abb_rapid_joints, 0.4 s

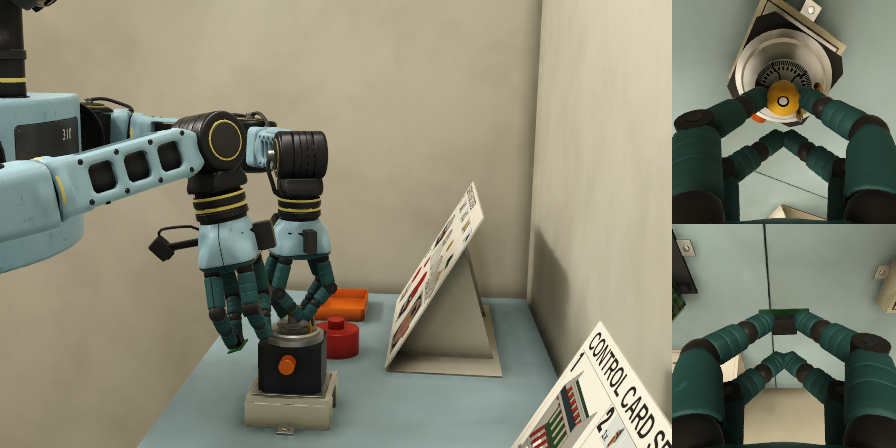R joints 82 63 -73 118 -99 93 141, 464 -240 201, 20 0 -98, -4 100 -1, 12, tips 19 -13 130, 19 15 130, -19 5 130, -19 -5 130. L joints 87 12 -85 81 -94 94 101, 482 -10 159, -1 0 -100, 85 53 -1, 17, tips 19 16 131, 19 -17 131, -19 -6 127, -19 5 127. Torso joints 750. Base. Camera 693 -1187 513, -13 97 -19, 99 14 1
T_ROB_R: MoveAbsJ [81.8,62.6,-73.4,118.0,-98.8,93.1,141.5], vmax, fine, tool0;
T_ROB_R: g_MoveTo 11.9;
T_ROB_R: Set_thumb [18.5,-13.5,129.7];
T_ROB_R: Set_index [18.6,14.6,130.5];
T_ROB_R: Set_middle [-18.6,5.0,129.9];
T_ROB_R: Set_ring [-18.6,-5.1,129.9];
T_ROB_L: MoveAbsJ [86.5,11.7,-85.1,80.8,-93.8,93.6,100.8], vmax, fine, tool0;
T_ROB_L: g_MoveTo 17.2;
T_ROB_L: Set_thumb [18.7,15.9,130.7];
T_ROB_L: Set_index [18.6,-17.4,131.2];
T_ROB_L: Set_middle [-18.6,-5.7,126.8];
T_ROB_L: Set_ring [-18.6,5.4,126.9];
Set_torso [750.2];
Set_base [0.0,0.0,0.0];

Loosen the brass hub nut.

T_ROB_R: MoveAbsJ [81.9,62.6,-73.4,118.0,-98.7,93.2,141.5], vmax, fine, tool0;
T_ROB_R: g_MoveTo 0.0;
T_ROB_R: Set_thumb [19.5,2.5,122.7];
T_ROB_R: Set_index [14.6,-10.4,117.5];
T_ROB_R: Set_middle [-18.6,-17.2,115.9];
T_ROB_R: Set_ring [-18.6,16.7,115.7];
T_ROB_L: MoveAbsJ [86.9,13.6,-85.3,81.1,-93.8,93.0,148.5], vmax, fine, tool0;
T_ROB_L: g_MoveTo 2.4;
T_ROB_L: Set_thumb [18.9,-0.8,124.0];
T_ROB_L: Set_index [18.6,8.2,119.3];
T_ROB_L: Set_middle [-18.6,5.7,120.2];
T_ROB_L: Set_ring [-18.6,-6.0,120.2];
Set_base [-0.1,0.1,0.0];
